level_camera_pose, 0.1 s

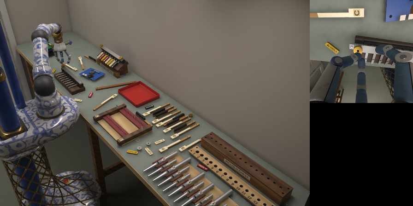R -687 1032 2051, 0 100 -1, 26 -1 -96, 24, tips 0 -8 147, 37 22 146, -7 5 147. Base. Camera 1153, -1 57 82, 100 2 0
R328758763500600499526499404024t500500500i500500500m500500500 B500500500

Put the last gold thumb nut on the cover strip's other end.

R329758762500600499526499404024m501500500 B502472500
